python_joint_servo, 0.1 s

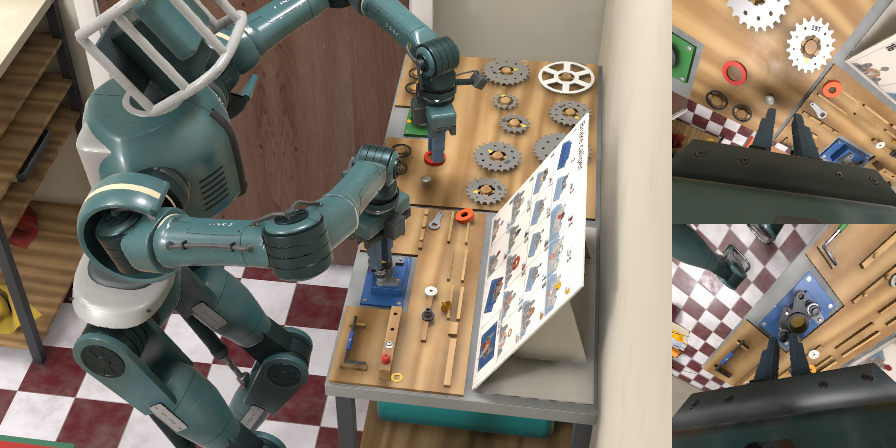R joints 110 20 -109 105 -75 74 113, 401 -33 85, 0 0 -100, 53 85 0, 15. L joints 109 50 -107 101 -78 85 68, 467 242 112, -1 -1 -100, 33 -94 0, 24. Torso joints 362. Base. Camera 630 -1411 1428, -16 73 -67, 98 17 -5
right.servo_j([1.919, 0.342, -1.909, 1.841, -1.305, 1.286, 1.968])
right.gripper.move(0.015)
left.servo_j([1.896, 0.871, -1.867, 1.755, -1.364, 1.492, 1.180])
left.gripper.move(0.024)
torso.move(0.362)
base.move(0.000, 0.000, 0.000)

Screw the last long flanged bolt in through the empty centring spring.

right.servo_j([1.890, 0.351, -1.880, 1.841, -1.328, 1.309, 1.478])
left.servo_j([1.894, 0.871, -1.868, 1.755, -1.365, 1.490, 1.180])
torso.move(0.363)
